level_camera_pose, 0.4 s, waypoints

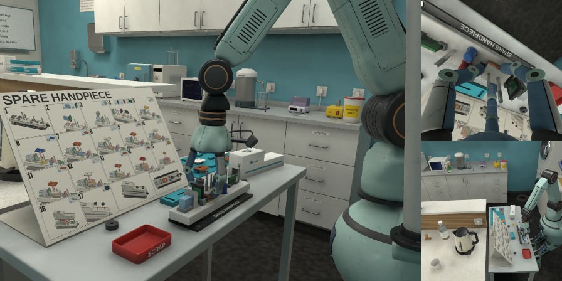R 8 271 722, -1 100 0, -55 -1 -83, 31, tips 0 -22 146, 22 13 146, -20 12 147. Base. Camera 327, 1 22 98, 100 -4 0
R502568430499600500445499417031t500500500i500500500m500500500 B500500500

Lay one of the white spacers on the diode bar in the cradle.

R502568430499600500445499417037t500497500i502501500m497501500
